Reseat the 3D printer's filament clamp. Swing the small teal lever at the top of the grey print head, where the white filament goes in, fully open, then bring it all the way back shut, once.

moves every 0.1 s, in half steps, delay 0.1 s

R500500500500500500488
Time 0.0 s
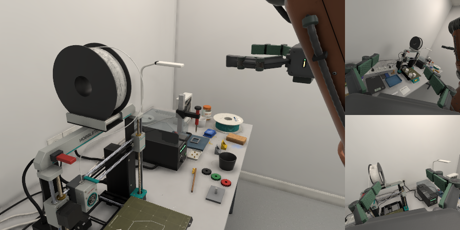C524 R542521398422507562562491578138e528482312 L489542206455507589589496545138e579597129

R498502504497498502500 L500500500
R495508510492498502478e517488501
R486516520485494507500e535474504
R478526530476492510480e555464509
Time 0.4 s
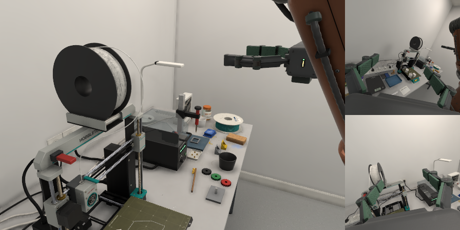C524 R540523401420508560560497580113e531480313 L488542206455507589589496545138e579597129

R469536535468488512500e556464527
R464546538462486514481
R458554535459486513500
R455560530457486514483
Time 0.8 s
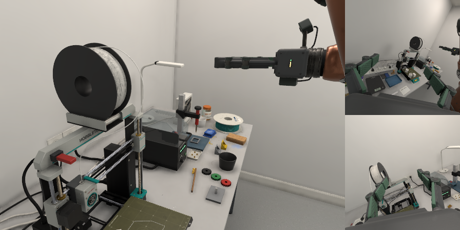C524 R535530406416513552553517583091e539474320 L489542206455507589589496545138e579597129

R453564519457488514500
R453568512457488514481
R454572504456488512500
R450576498456486512485
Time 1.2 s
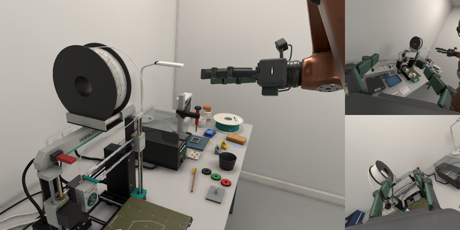C524 R526542409411518541545543579069e542474331 L489542206455507589589496545138e579597129

R447578490456488512500
R445582482456488512480
R443584476457488510500e495522561
R441586468457488510484e469538561
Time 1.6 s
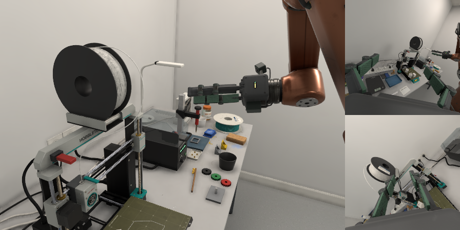C524 R516556406406520529535565567045e544476343 L489542206455507589589496545138e579597129

R438588463456490508500e466542556
R434588456454492509500e478536557
R433586447454492509500e496530556
R432584441454492509500e482538551
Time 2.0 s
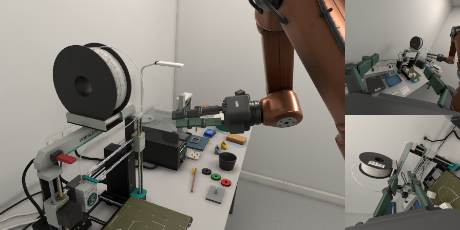C524 R505571399404521518527583549034e540483353 L488542206455507589589496545138e579597129

R428582434453494507500e472544543
R420580429453496507500e476542542
R417572424453498507500e492536545
R417564419453498507500e484538535
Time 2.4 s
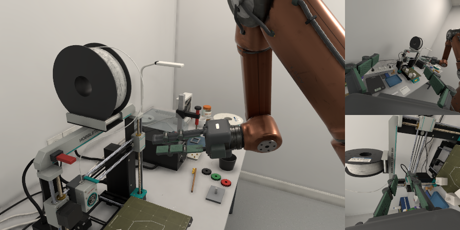C524 R491586387402519509521595524034e537490362 L488543206455507589589496545138e579597129

R418550421455500506500e477534521
R420540425459502506500e479528515
R431524439468504505500e494516513
R450512455476504503500
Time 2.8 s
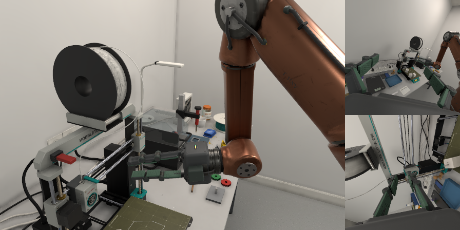C524 R477593374402517506516599499034e534496366 L488543206455507589589496545138e579597129

R470504474487502501500
R487500487493500500500
hold
hold
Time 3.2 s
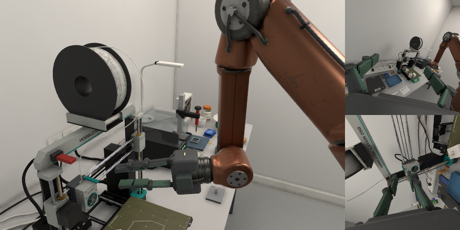C524 R473594371402516506516598493034e534496367 L488542206455507589589496545138e579597129

hold
hold
R498500501
R487502501
R473504502
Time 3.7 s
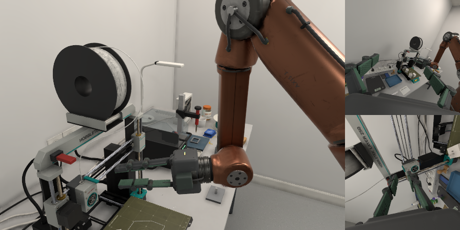C524 R473594371402516506516598493034e534496367 L488542206455507589589496545138e579597129

R458508504
R448510506
R445510505
R448508503
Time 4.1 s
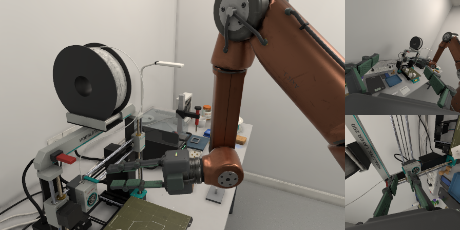C524 R465595372401516506516598493034e533498368 L488542206455507589589496545138e579597129

R461504500
R472502500
R484500500
R491496501
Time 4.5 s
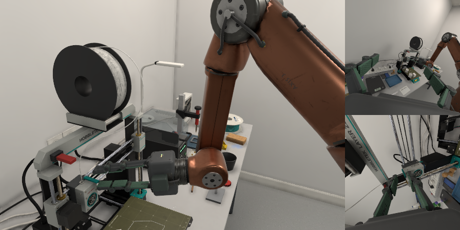C524 R458596372401516506516598493034e533499368 L488542206455507589589496545138e579597129

R498488501
R498480501
R500472500
R500466500
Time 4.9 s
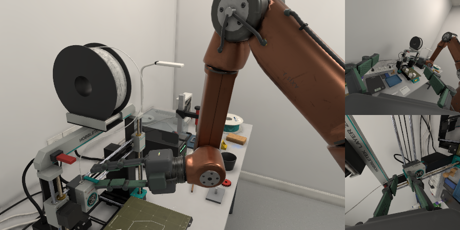C524 R458595372402517506517598493035e533496366 L488542206455507589589496545138e579597129

R500456500
R500454500
R500474500
R492486502
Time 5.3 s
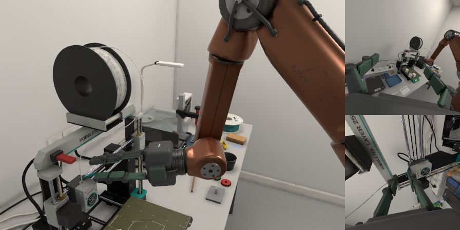C524 R458588372402516506516598493034e536491362 L489542206455507589589496545138e579597129

R490494506
R490494506
R492496502
hold
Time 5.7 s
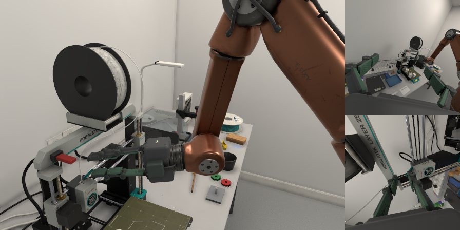C524 R457587373402517505516598493034e536490361 L489542206455507589589496545138e579597129

hold
R509502495
R521508488502500503540
R523522484503500505540
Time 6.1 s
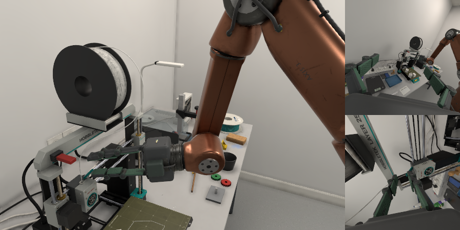C524 R457588372402517505516598493034e536490361 L488542206455507589589496545138e579597129

R518536487504500507540
R505548492502500508540
R495552496503500510540
R492548498503500510540
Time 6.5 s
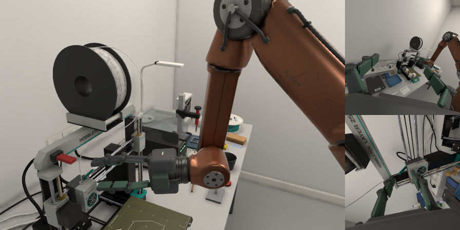C524 R459595370401512506512599495066e533500370 L488542206455507589589496545138e579597129

R491542496502500508540
R493534497501498506540
R493530497503498505537
R492522502503500505500
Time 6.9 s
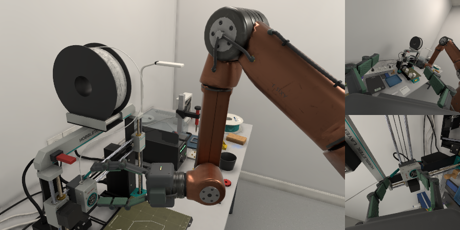C524 R458602370400507506507600497101e532511378 L489542206455507589589496545138e579597129

R489514504503500505500
R484506508
R477502509e492504498
R473500509e491500493
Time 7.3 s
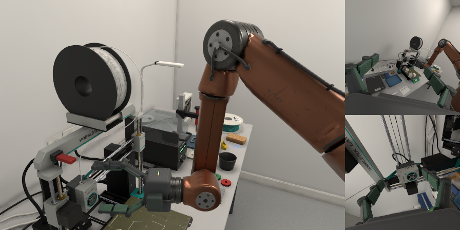C524 R455604371400505506504600498120e532515382 L489542206455507589589496545138e579597129

R474500511e495500496
R484504508e504504507
R494508506e509512515
R504512500e530528538
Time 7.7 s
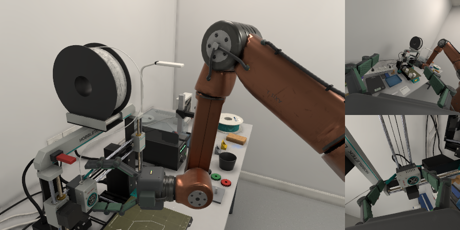C524 R451604372400505506505600498121e532516382 L488542206455507589589496545138e579597129

R510514497501500502500e546542554
R509512495
hold
hold
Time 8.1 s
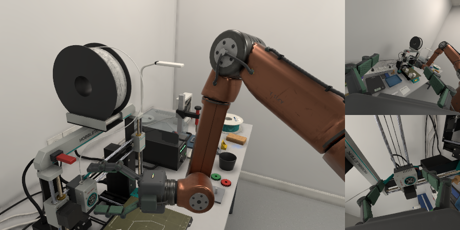C524 R453606372400504506504600498121e538521389 L489542206455507589589496545138e579597129

R499500498500500500474
hold
hold
R499504503
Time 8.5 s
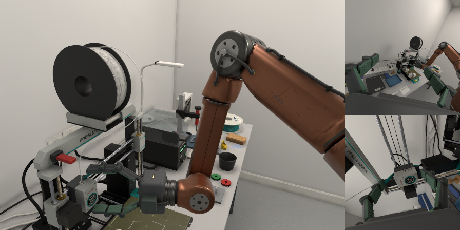C524 R453606372400503506503600498102e538522389 L489542206455507589589496545138e579597129

hold
hold
R502500499501500502489
R509502499502500508500e521530527
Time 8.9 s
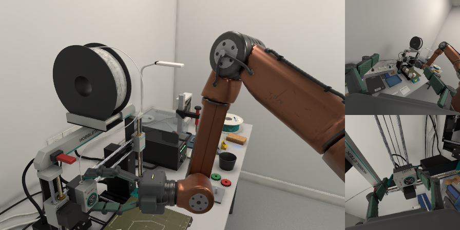C524 R452606372400504506503600499095e538522390 L489542206455507589589496545138e579597129

R514506501504500511500e538554545
R513506502504500511500
hold
hold
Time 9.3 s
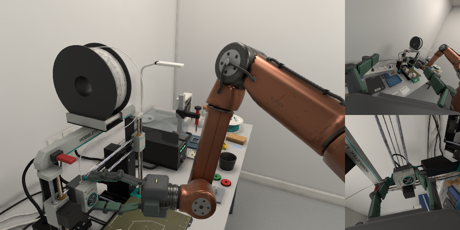C524 R454607372400498506498600501084e544530396 L489542207455507589589496545138e579597129

R499498498500500500460
R499498498500500500460
R500498500500500500460
R500498500500500500490
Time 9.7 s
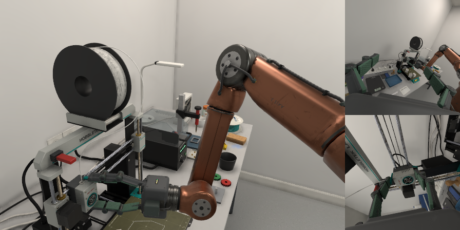C524 R454608372400498506498600501078e544530396 L488542206455507589589496545138e579597129

R500496500500500500490
R500496500500500500490
R500494500501500502490
R500494500501500502490
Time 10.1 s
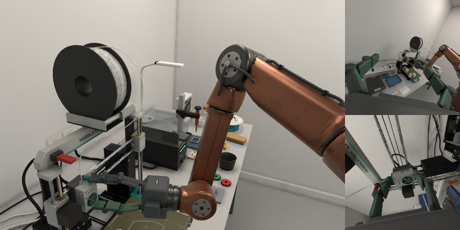C524 R454608372400498506498600501074e544530396 L488542206455507589589496545138e579597129

R500494500501500502490
hold
hold
hold
hold
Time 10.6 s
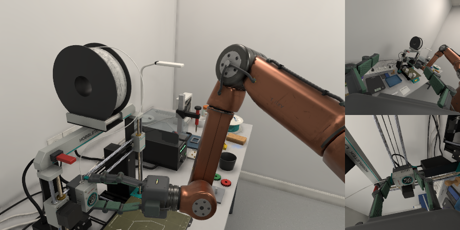C524 R454608372400499506499600501074e544530396 L488542206455507589589496545138e579597129

hold
hold
hold
R499494498501500502514
hold
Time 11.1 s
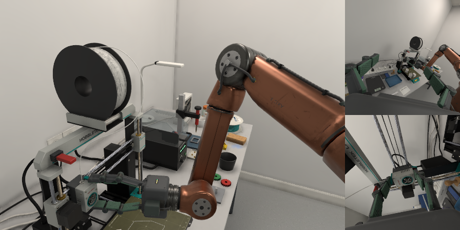C524 R454608372400499506499600501074e543529396 L488542206455507589589496545138e579597129

hold
R502498499
hold
hold
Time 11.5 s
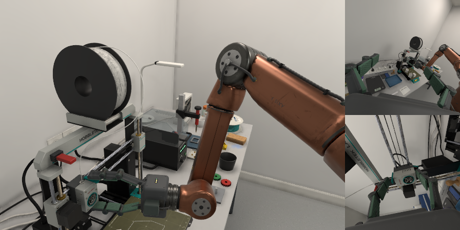C524 R454607372400498506498600501088e543529395 L488542206455507589589496545138e579597129

R504500500501500502512
R513500499
R528500500500500500520e504496500
R552500497e505488497
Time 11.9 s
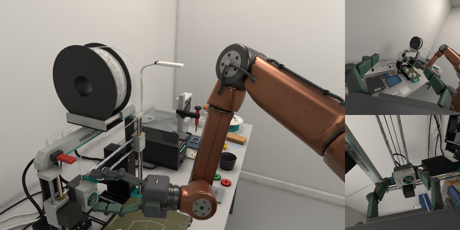C524 R455607372400497507497600501103e544529396 L488542206455507589589496545138e579597129

R573496493500498500517e507482496
R595492492e499480491
R604488494501500502521
R602488495
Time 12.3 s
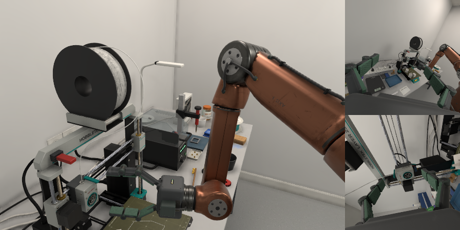C524 R468607371400498506498600501126e544525394 L489542206455507589589496545138e579597129

R586486495498500501508
R563488497498500501500
R540492497
R521496499
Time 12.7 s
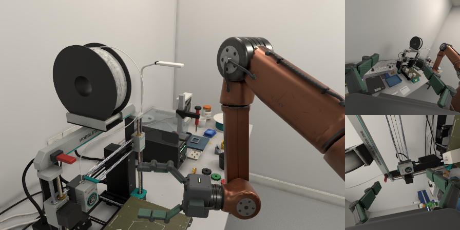C524 R483604370400498506498600501138e543523393 L489542206455507589589496545138e579597129

hold
hold
hold
hold
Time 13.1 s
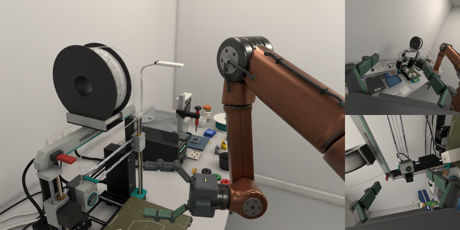C524 R484604370400498506498600501138e543523393 L488542206455507589589496545138e579597129

hold
hold
hold
hold
